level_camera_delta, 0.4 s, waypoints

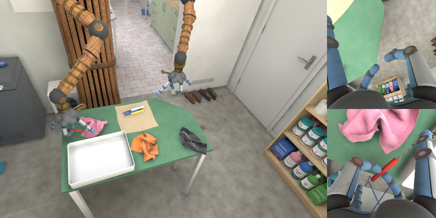R -479 960 717, 1 100 0, 0 0 -100, 9, tips 0 -14 162, 129 0 171, 0 15 162, -116 0 177. L 170 890 1097, 0 100 0, -50 0 87, 26, tips 0 23 163, 146 0 158, 0 -23 163, -146 0 158. Base. Camera 1860, 7 70 71, 100 -9 0

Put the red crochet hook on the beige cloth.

R521469520500497500491t500503498i499500501m500495496r500500500 L500500500500500500501t500500500i500500500m500500499r499500500
